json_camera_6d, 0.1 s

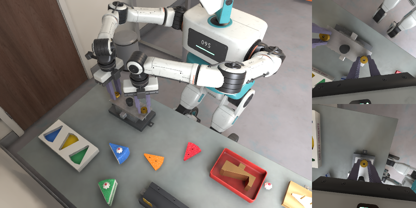R -181 -44 998, 5 63 78, 57 -66 49, 28. L -51 23 935, 4 62 78, 100 -9 2, 28. Camera 832, -5 -63 -78
{"right": {"position": [-0.181, -0.044, 0.998], "rotation": [-0.818, -0.423, 0.390, 0.573, -0.656, 0.491], "gripper": 0.028}, "left": {"position": [-0.051, 0.023, 0.935], "rotation": [-0.087, -0.776, 0.625, 0.995, -0.094, 0.022], "gripper": 0.028}}

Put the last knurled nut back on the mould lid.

{"right": {"position": [-0.182, -0.044, 0.998], "rotation": [-0.469, -0.674, 0.571, 0.882, -0.392, 0.261], "gripper": 0.038}, "left": {"position": [-0.051, 0.024, 0.935], "rotation": [0.375, -0.735, 0.566, 0.926, 0.268, -0.265], "gripper": 0.038}}
